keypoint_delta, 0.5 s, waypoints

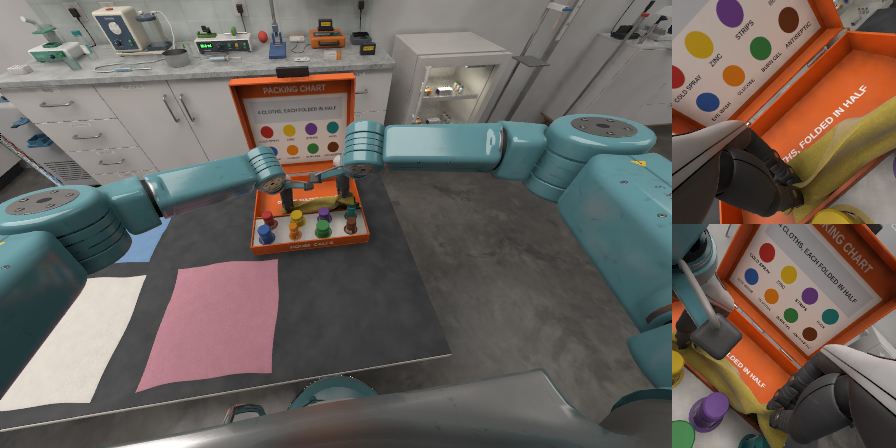R 18 407 422, 0 100 0, -14 0 99, 0, tips 12 41 123, 21 49 125, 3 52 124. L -140 492 449, 2 99 -11, 14 -11 -98, 0, tips 15 -36 126, 22 -50 126, 4 -50 126. Base. Head -8 52. Camera 523, 0 79 62, 100 0 0

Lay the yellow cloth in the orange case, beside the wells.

R499496506t506528487i497479490m501493496 L498490499500500498499500507t504464483i496523488m501512494 B500500500
